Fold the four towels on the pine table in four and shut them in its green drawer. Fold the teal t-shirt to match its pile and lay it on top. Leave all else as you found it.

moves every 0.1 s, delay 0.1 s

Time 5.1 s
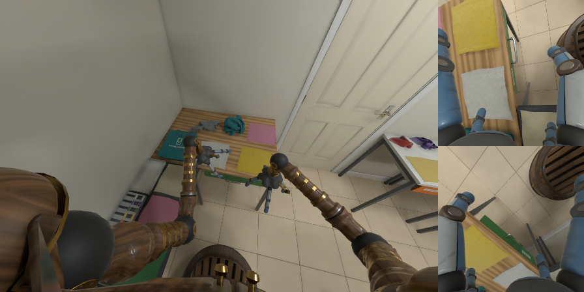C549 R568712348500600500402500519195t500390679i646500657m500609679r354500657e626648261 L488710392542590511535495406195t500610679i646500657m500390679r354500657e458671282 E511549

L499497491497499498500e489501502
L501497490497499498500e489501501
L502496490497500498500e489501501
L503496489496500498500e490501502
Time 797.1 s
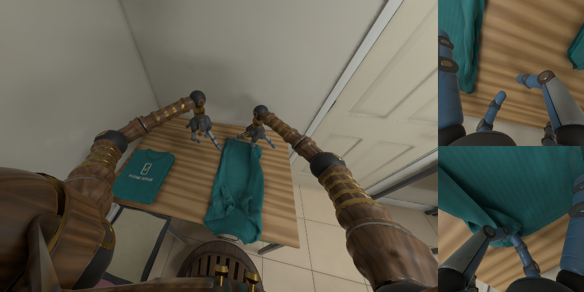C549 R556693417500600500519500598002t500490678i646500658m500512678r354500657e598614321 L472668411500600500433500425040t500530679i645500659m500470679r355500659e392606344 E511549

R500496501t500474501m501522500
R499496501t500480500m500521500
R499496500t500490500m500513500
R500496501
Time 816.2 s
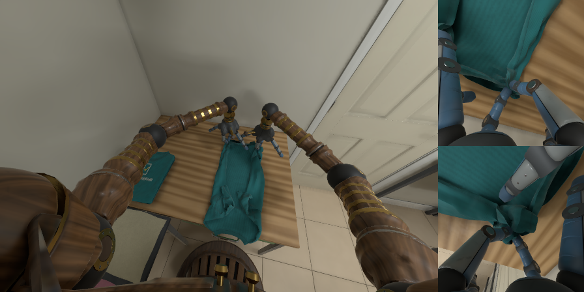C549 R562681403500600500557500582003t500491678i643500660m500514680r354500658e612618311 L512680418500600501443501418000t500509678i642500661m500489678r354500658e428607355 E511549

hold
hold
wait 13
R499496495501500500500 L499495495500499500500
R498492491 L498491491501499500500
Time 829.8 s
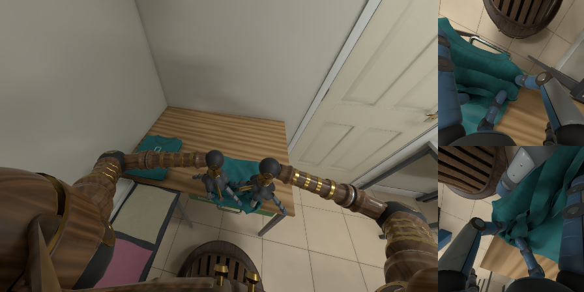C549 R546691323499600497552503585034t500474678i643500660m500527679r354500658e639624279 L493692333499600497448497415034t500527679i646500658m500473679r354500658e389624333 E511549

R498500490e501499499 L497500490
R497500487498500500500e501499499 L497500488499500501500
R498500486 L497500487498500501500
R498500486498500501500 L497500486
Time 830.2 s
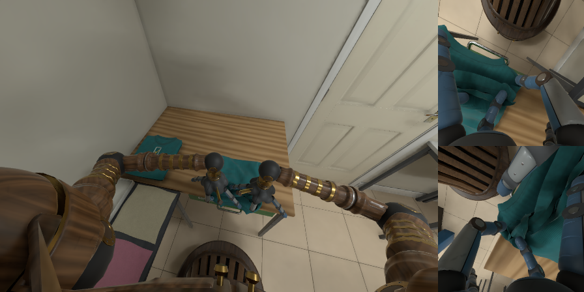C549 R545691318499600494552505585034t500474678i643500660m500527679r354500658e640625278 L491692329499600494448495415034t500527679i646500658m500473679r354500658e388625332 E511549

R498500487498500501500 L497500486498500500500
R497500486498500500500 L497500487498500500500
R498500486498500500500 L496499487498500500500
R499499487498500500500 L495499487498500501500
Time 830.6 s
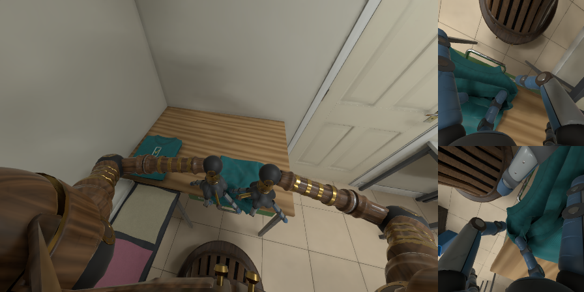C549 R544692312498600492552508585034t500474678i643500660m500527679r354500658e640626276 L490692323499600492448492415034t500527679i646500658m500473679r354500658e387626330 E511549

R500498486498498500500 L495498487498501501500
R500496486498496501500 L494497488498502500500
R503494487498495501500 L492494490498502500500
R505492489499493501500 L491492492498502500500
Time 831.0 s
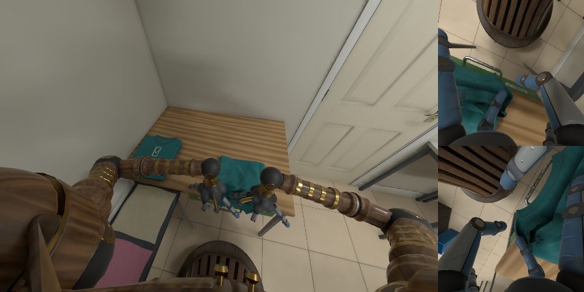C549 R545690307498599489548511587034t500474678i643500660m500527679r354500658e642625274 L487691318498599489446490416034t500527679i646500658m500473679r354500658e385626328 E511549

R508490492499489502500 L491490495499504500500
R510489494499486502500 L490488498499505500500
R512488497499485502500e513479502 L490487501499505500500
R513486498500484502500 L490486503499505500500
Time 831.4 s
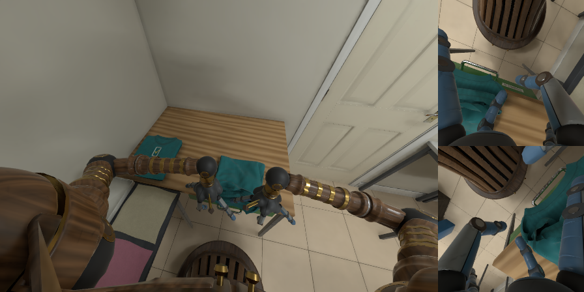C549 R549685304497599488529513595034t500474678i643500660m500527679r354500658e647618273 L483686318498599488441489420034t500527679i646500658m500473679r354500658e381622329 E511549

R513486499500484502500 L490486503499505500500
R513487499499484502500 L490486503499505500500
R510489500499487502500 L492488503499504499500e493486503
R507492500500491501500 L495492502499503500500e495490503
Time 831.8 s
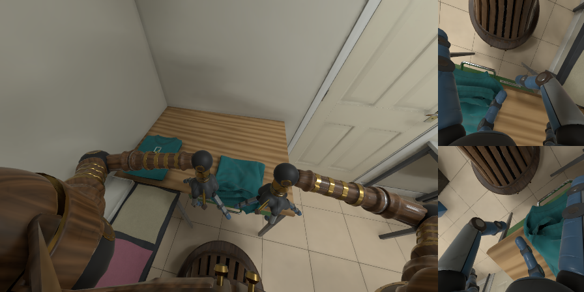C549 R554680304497599487506514599034t500474678i643500660m500527679r354500658e652610272 L479680319498599487435488425034t500527679i646500658m500473679r354500658e377617329 E511549

R503496499 L497496501
R501498499500499500500 L499498500500500500500
hold
hold
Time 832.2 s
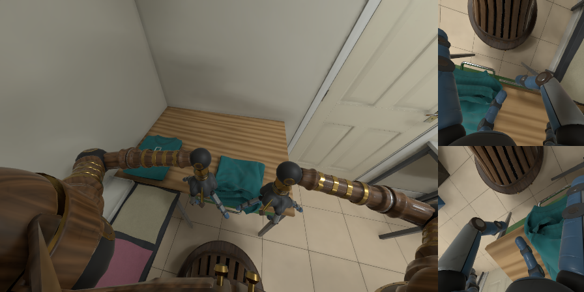C549 R555679304497599487502513599034t500474678i643500660m500527679r354500658e653608272 L478679320497599486434488426034t500527679i646500658m500473679r354500658e376616329 E511549

R499500502501497500500 L501500501501503500500
R498500505501492500500 L504500504501506499500
R498500509502487500500 L506500507502509499500
R497500511503484500500 L507499509503511499500
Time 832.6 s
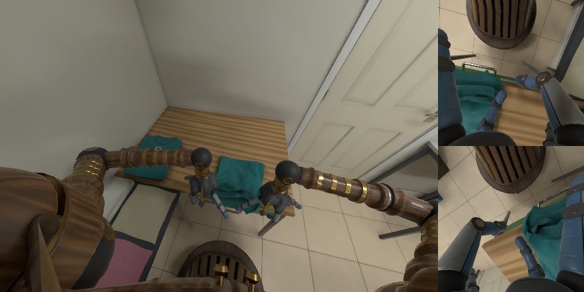C549 R555679307498599488491512599034t500474678i643500660m500527679r354500658e652607275 L480679322497599488428490431034t500527679i646500658m500473679r354500658e378614332 E511549

R497499512503483500500 L508499510503513499500
R497499512503483500500 L507499510503513499500
R497499512504483500500 L507499510503512498500
R496499511504483501500 L508499509503512498500
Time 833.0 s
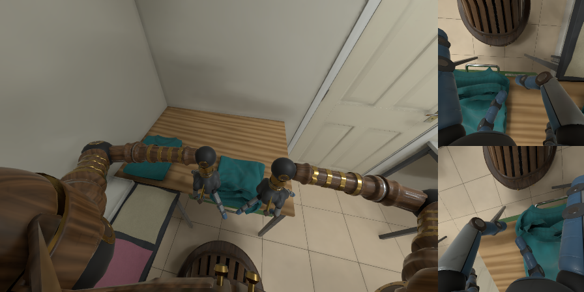C549 R554679312501600493465507593034t500474678i643500660m500527679r354500658e650602282 L483679327497600493416494446034t500527679i646500658m500473679r354500658e382611336 E511549

R497499511503483501500 L508500509504513499500
R497499512503483500500e497487514 L508500510504513499500
R497499512504483500500e497486513 L508499510503512498500
R497500512504483501500 L508499510503512498500
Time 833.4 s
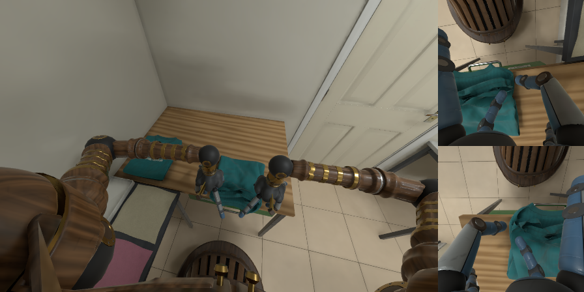C549 R552679318502600498441503581034t500474678i643500660m500527679r354500658e649597287 L487679331498600498407498463034t500527679i646500658m500473679r354500658e385607340 E511549

R497499512503483501500 L507499510503512499500
R497499512503483500500 L507500509503513499500
R497501512503483500500 L509501509503513498500
R495503512503483500500 L509502511503513499500
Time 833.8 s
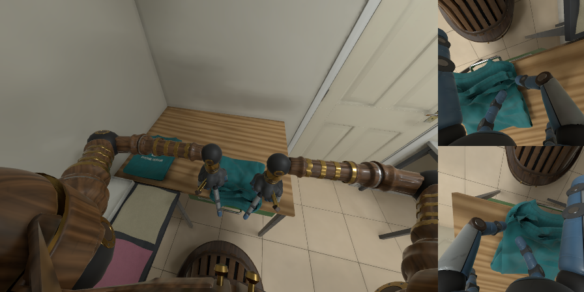C549 R551679324501600502422500563034t500474678i643500660m500527679r354500658e648593291 L491680336500600503402500483034t500527679i646500658m500473679r354500658e387604343 E511549

R494505513503483499500 L510505512503513500500
R493506514503482499500 L512507512502514500500
R492507515502482499500 L513508512502514500500e513493510
R492508515502483499500 L513508511503513500500e513492510
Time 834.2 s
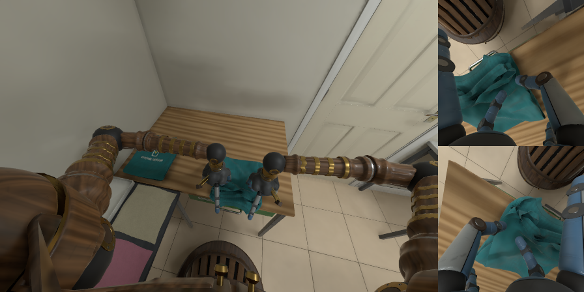C549 R548682331502600506408499539034t500474678i643500660m500527679r354500658e644590297 L496683342500600506400500504034t500527679i646500658m500473679r354500658e393601347 E511549

R493509513502484499500 L511508511503513500500
R494509510502486499500 L510508509502512500500
R496509505502492499500 L506510505
R498510502501497500500e495503504 L502511501501502499500
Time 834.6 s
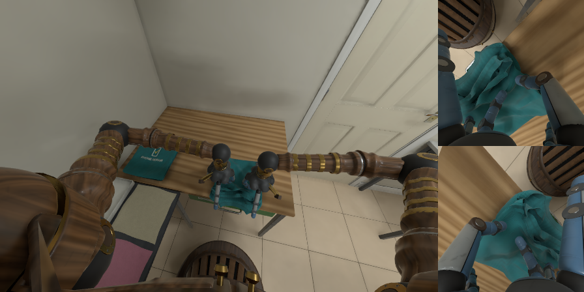C549 R546687336502600508402500520034t500474678i643500660m500527679r354500658e641589301 L500687346501600508402499519034t500527679i646500658m500473679r354500658e398599350 E511549

R499512499e497506501 L500512499
R499512498e498507500 L500512498
R500512498 L500513498
R500512498 L499512498
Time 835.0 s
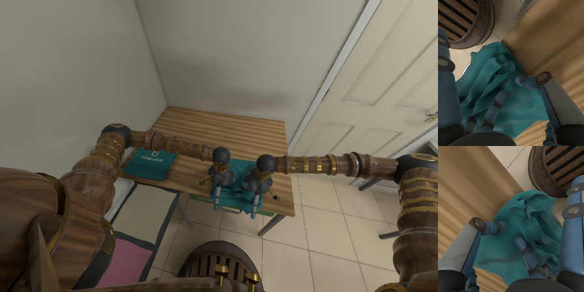C549 R546692336502600509402500519034t500474678i643500660m500527679r354500658e640591301 L501692346502600509402500520034t500527679i646500658m500473679r354500658e398602349 E511549

R499509497m500499500 L499509497
R499506495 L499506495
R498503492 L498503492
R498501491t500499501m501500500 L498501490
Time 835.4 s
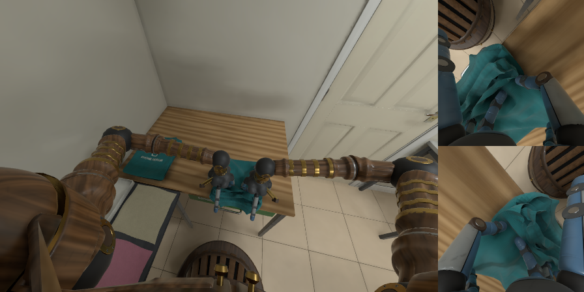C549 R545695334501600509402500519032t500474678i643500660m499526679r354500658e640594301 L500696344502600509402500520034t500527679i646500658m500473679r354500658e398605348 E511549

R498501490 L498500491
R498501490m502501501 L498499491
R498500490m503502501 L498499490
R498500490 L498500490
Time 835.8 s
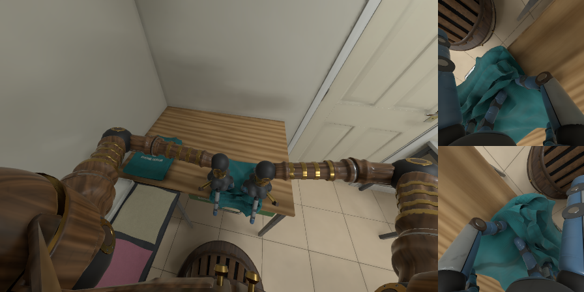C549 R544695330501600509402500520033t500473679i643500660m499526679r354500658e640595300 L500695340502600509402500520034t500527679i646500658m500473679r354500658e397605347 E511549

R498501490 L498500490
R498501491 L498500490
R498500491m502502501 L498500491
R498500490 L498500491
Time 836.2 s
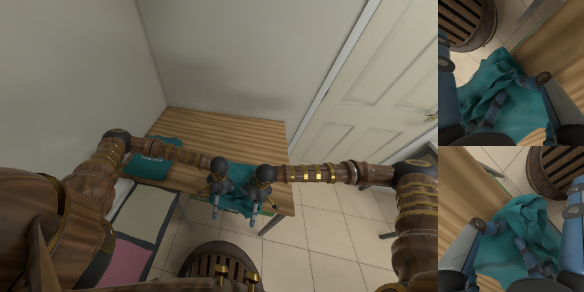C549 R544695327501600509402500520033t500473679i643500660m500526679r354500658e640596299 L499696337502600509402500520034t500527679i646500658m500473679r354500658e396606347 E511549

R498501490m502503501 L498500490
R498501490 L498500490t500501500e501498501
R498501490 L498500490e502499501
R498501490 L499499491
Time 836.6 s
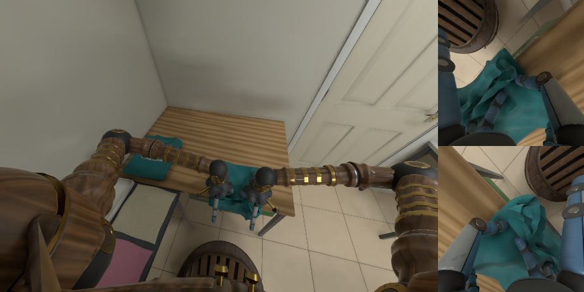C549 R543695323501600509402500520034t500473679i643500660m500527679r354500658e640597299 L498696333502600509402500520034t500527679i646500658m500473679r354500658e396607347 E511549

R498501492t500499500 L499499493
R499500494 L499500494
hold
hold
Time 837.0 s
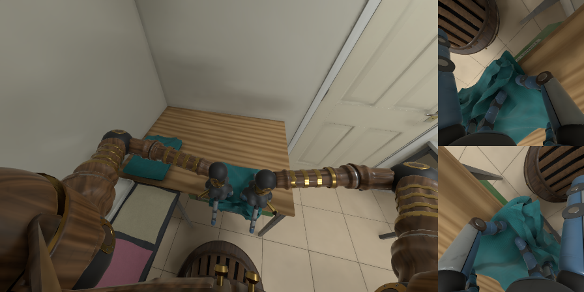C549 R543695321501600509402500519034t500473679i643500660m500527679r354500658e640597298 L498696331502600509402500520034t500527679i646500658m500473679r354500658e396607346 E511549

Rm502503501
hold
Lt500499500
hold
hold
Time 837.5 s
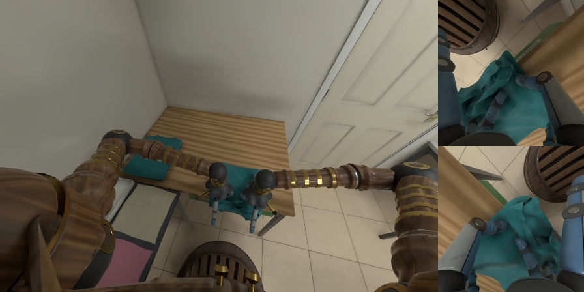C549 R543695321501600509402500519034t500473679i643500660m500527679r354500658e640597298 L498696331502600509402500520034t500526679i646500658m500473679r354500658e396607346 E511549

hold
hold
Rm502502502
Lt500501500
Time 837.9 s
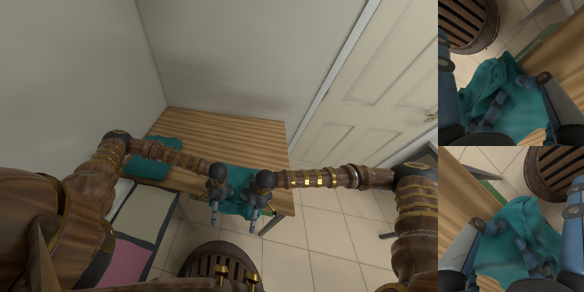C549 R543695321501600509402500519034t500473679i643500660m500527679r354500658e640597298 L498696331502600509402500520033t500526679i646500658m500473679r354500658e397607346 E511549

hold
Rm502502501
Rm502502501
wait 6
R500498498 L499496499
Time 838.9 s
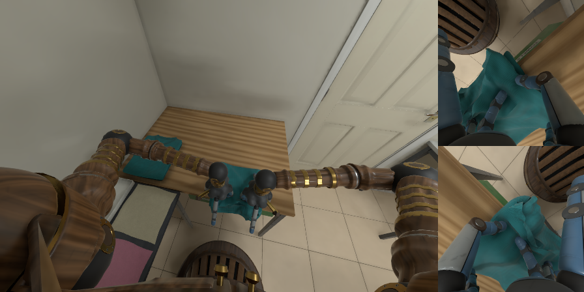C549 R543695321501600509402500520034t500473679i643500660m500527679r354500658e640597298 L498696331502600509402500520034t500527679i646500658m500473679r354500658e397607346 E511549

R501494499t500499501 L498492500m501499501
R501489499m502502500 L498488501
R502486499m501501500e502489502 L498486501m500501500
R504485500500501500500t500501500e504486501 L496485500500499500500m499501499
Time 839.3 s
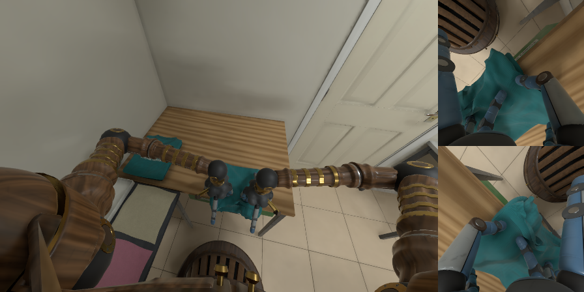C549 R543691321502600509402500520036t500472680i643500660m502528680r354500658e641594299 L497691331502600509402500520035t500527679i646500658m501473680r354500658e395605347 E511549

R506485499500503500500t500501499m498499499e505490497 L494484501500497500500
R509484498500508500500 L491484502500492500500
R513484498500513501500 L487484502500487499500
R515484498500515501500 L485484503500485498500
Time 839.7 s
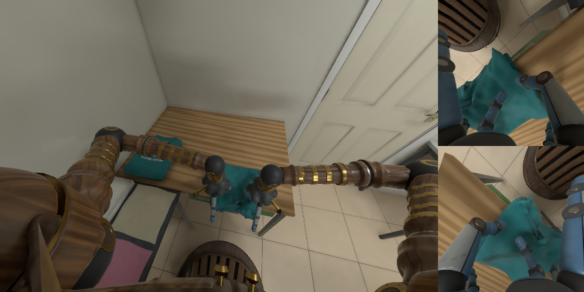C549 R548684321502600509405499531034t500473679i643500660m500527679r354500658e646591294 L493684332502600509400501508034t500527679i646500658m500474679r354500658e390603345 E511549

R516484498500515501500m500499500 L484484503499485499500
R516485498500516501500 L484485503499485499500
R516485497501515501500 L485485503500485499500
R513488497501512501500 L488488502500487499500
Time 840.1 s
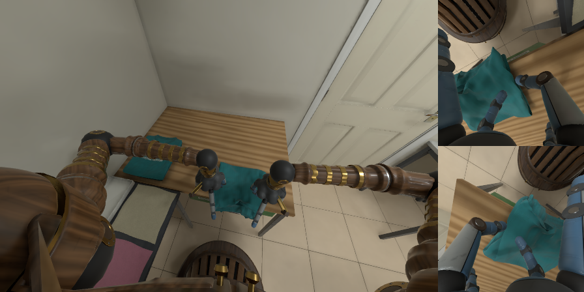C549 R555677320502600509415497552034t500473679i643500660m500527679r354500658e652590285 L486678334502600509401503485034t500527679i646500658m500474679r354500658e381603340 E511549

R509491499500509501500 L491491501500491500500
R504495499 L495496501
L499498500500499500500
L500499500
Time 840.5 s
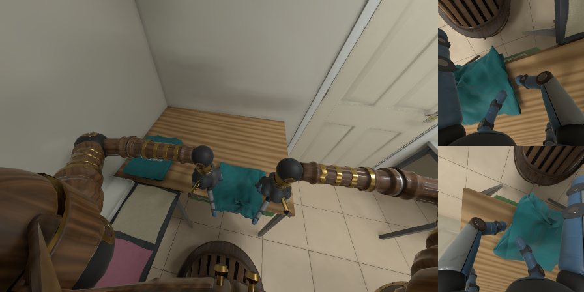C549 R557675320501600509419496559033t500473679i643500660m500526679r354500658e654590282 L484675335502600509403504477034t500527679i646500658m500474679r354500658e379603338 E511549

hold
B499500500
B491500500
B477500500
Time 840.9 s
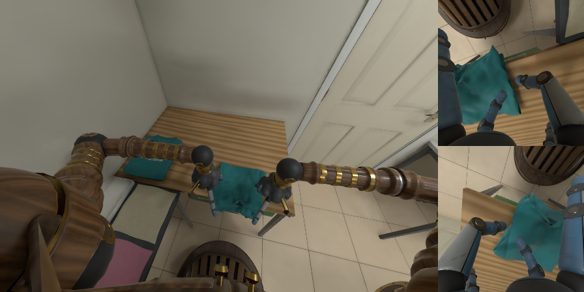C549 R557675319501600508419496559033t500473679i643500660m500526679r354500658e654590281 L484675334502600508403504476034t500527679i646500658m500474679r354500658e379603337 E511549

B463500500
B452500500
B446500500
B445500500
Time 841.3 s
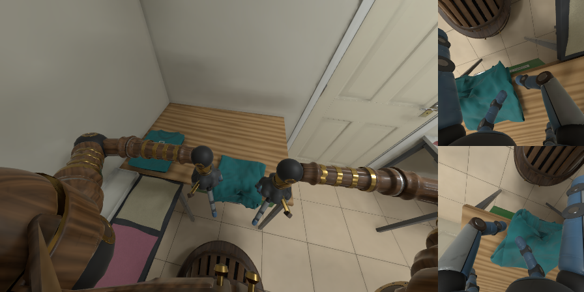C549 R557675319501600509419496559033t500473679i643500660m500526679r354500658e654590282 L484675334502600509403504477034t500527679i646500658m500474679r354500658e379603338 E511549

B451500500
B462500500
B476500500
hold
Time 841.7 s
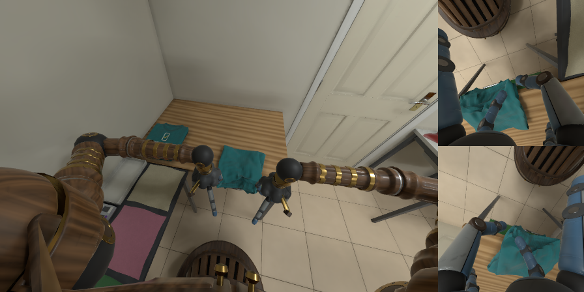C549 R557675321502600509419496559033t500473679i643500660m500526679r354500658e654590284 L484675336502600509403504477034t500527679i646500658m500474679r354500658e380604340 E511549

hold
hold
hold
hold
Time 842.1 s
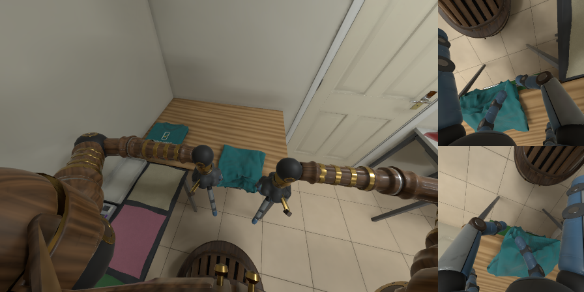C549 R557675320501600508419496559033t500473679i643500660m500526679r354500658e654590281 L484675335502600508403504477034t500527679i646500658m500474679r354500658e379603337 E511549

hold
hold
hold
hold
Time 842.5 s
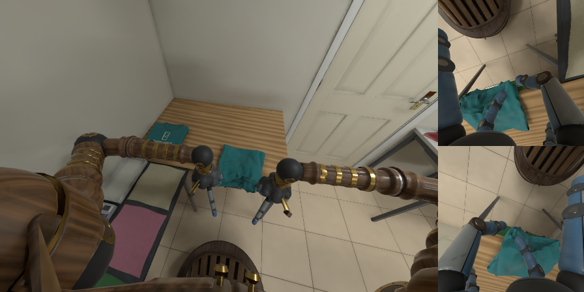C549 R557675320501600509419496559033t500473679i643500660m500526679r354500658e654590282 L484675335502600509403504477034t500527679i646500658m500474679r354500658e379603338 E511549

hold
R499500500502500501500t500496500m500504500 L501500499502499498500t500504500m500496500
R498500500505500503500t500491500m500510500 L502500500504498496500t500509500m500490500
R496501501507499505500t500486500m500515500 L503500501505497493500t500514500m500485500
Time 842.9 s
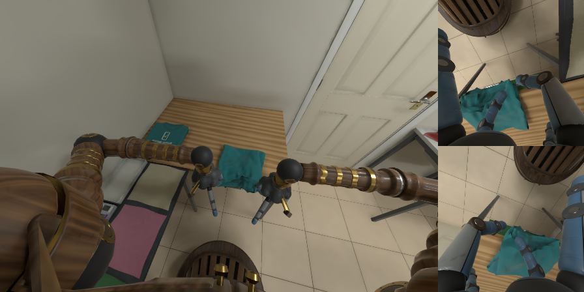C549 R557675320499599512419493559040t500470679i643500660m500530678r354500658e655591280 L485675335505599511403507475041t500531679i646500658m500470678r354500658e378604337 E511549

R495502502509499507500t500483500m500518500 L504500502507496491500t500516500m500482500
R495502503510499507500t500482500m500519500 L504501502508496490500t500517500m500481500
R495501503510499507500t500482500m500519500 L505501502508496490500t500518500m500481500
R495502503510500508500t500482500m500519500 L505501502508496490500t500518500m500481500
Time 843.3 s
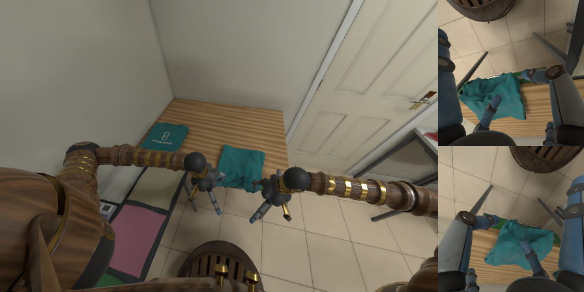C549 R554676323489596525420477555084t500448679i643500660m500551679r354500658e659595269 L487676337517596523407524471084t500552679i646500658m500449678r354500658e371609329 E511549

R495502503510500508500t500483500m500519500 L505501502508496490500t500518500m500481500
R495502503511499507500t500483500m500518500 L505501502508496490500t500518500m500481500
R495502503511499507500t500484500m500517500 L505501502508496490500t500516500m500483500
R495502503510499507500t500489500m500512500 L505502503507495490500
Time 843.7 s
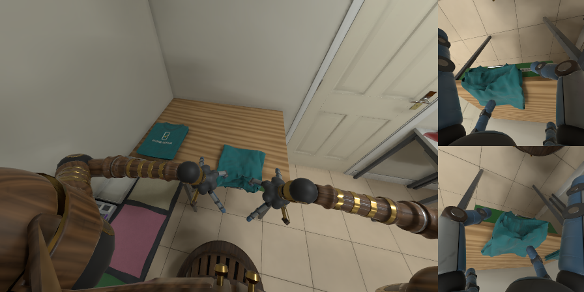C549 R552677325479589540423460550127t500426679i643500660m500573679r354500658e661602255 L490676339529589535414540469129t500575679i646500658m500426679r354500658e366616319 E511549

R495502503510499508500 L505502503507496490500
R496502503510500508500 L505501502508496490500t500502500
R495502503510500507500 L505501502508496490500
R495502503510499507500 L505501502508496490500
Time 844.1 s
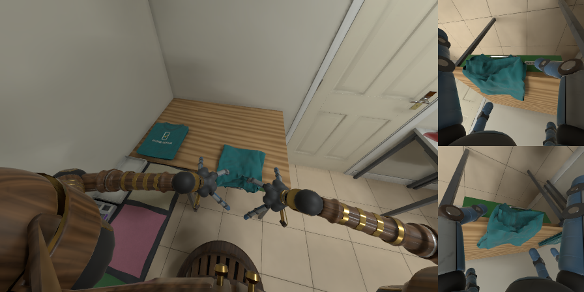C549 R549678328469580552428445542139t500421679i643500660m500580679r354500658e661609241 L493677341539580546423556469139t500580679i646500658m500421679r354500658e361623307 E511549

R495503503510499508500 L505502502508496490500
R496503503510500508500 L505502502508496490500
R495503503510500507500 L505502502508495490500
R495503503510499507500 L505502502508495490500
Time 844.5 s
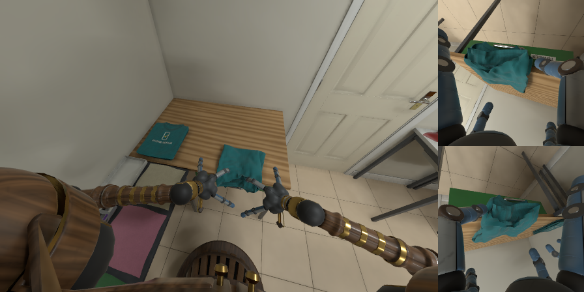C549 R547679330461567563434432532139t500421679i644500660m500580679r354500658e658616226 L495677343546567558434570472139t500580679i646500658m500421679r354500658e359631294 E511549

R495503504510499507500 L506502503508496490500
R495502504510499507500 L506502503508496490500
R495503503510499507500 L505502502507496490500
R496502502508500506500 L504501501506497492500
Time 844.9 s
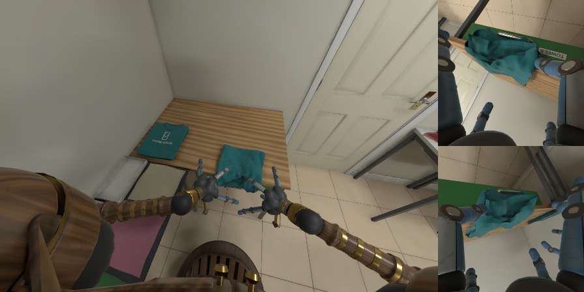C549 R545680332453553571441422520139t500421679i644500660m500580679r354500658e653623213 L499678345551553568448582476139t500580679i646500658m500421679r354500658e360639279 E511549

R497501501506500505500 L502501501505498495500
L501500501503499497500
hold
hold
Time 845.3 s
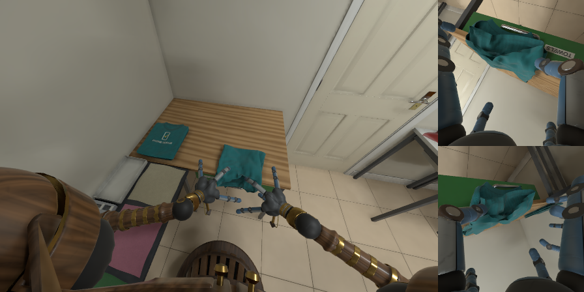C549 R544680333451547574445418516139t500421679i644500660m500580679r354500658e650626209 L499678346553547571452585479139t500580679i646500658m500421679r354500658e361641275 E511549

hold
R499500500 L499500499
R499504500e501504502 L499504499e500504502
R500511499e501511501 L500511499e500511502
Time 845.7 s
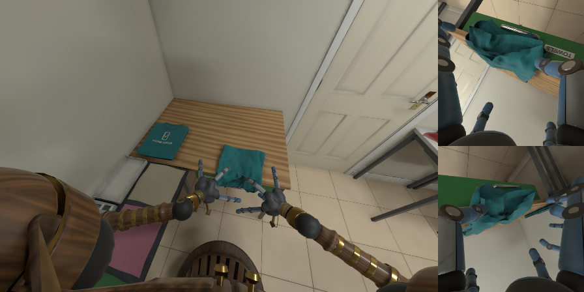C549 R544680333451547574445418516139t500421679i643500660m500580679r354500658e650626209 L499678346552547571452585479139t500580679i646500658m500421679r354500658e361641275 E511549

R500518499e500518500 L500518499e500518501
R500523499e499522500 L500523499e500521499
R499524499e499523500 L499524499e500522499
R499523499e499522500 L499523499e500522500
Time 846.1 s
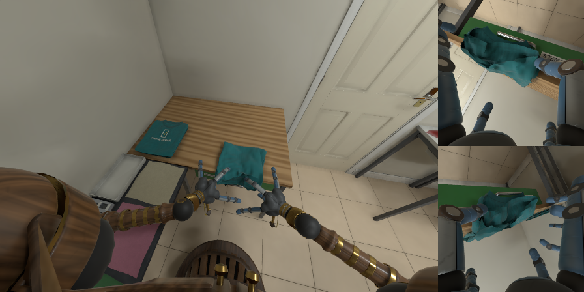C549 R544681333451547574445418516139t500421679i644500660m500580679r354500658e650627209 L499679346552547571452585479139t500580679i646500658m500421679r354500658e361641274 E511549

R500522499e500521500 L500521499e500521500
R500520499e500520500 L500520499e501520500
R500518499e501519501 L500519499e500520501
R500519499e501520501 L500519499e500520501
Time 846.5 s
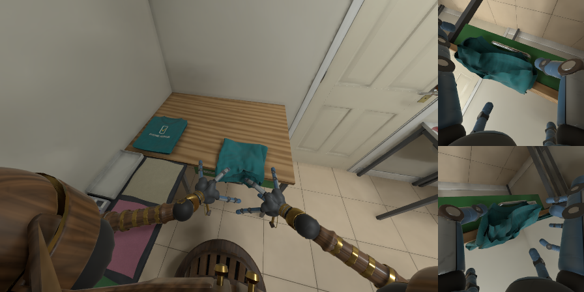C549 R544682333451547574445418516139t500421679i643500660m500580679r354500658e649627209 L499680346552547571452585479139t500580679i646500658m500421679r354500658e361641274 E511549

R500517500e501519501 L499516499e500520502
R500511500e502515502 L499510499e499517502
hold
R499499499 L500500500
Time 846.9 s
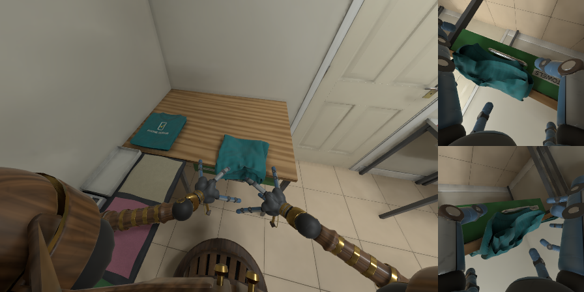C549 R544680333451547574445418516139t500421679i644500660m500580679r354500658e650626209 L499677346553547571452585479139t500580679i646500658m500421679r354500658e360641275 E511549

hold
hold
hold
R499500503 L500500503
R499500507 L501500507
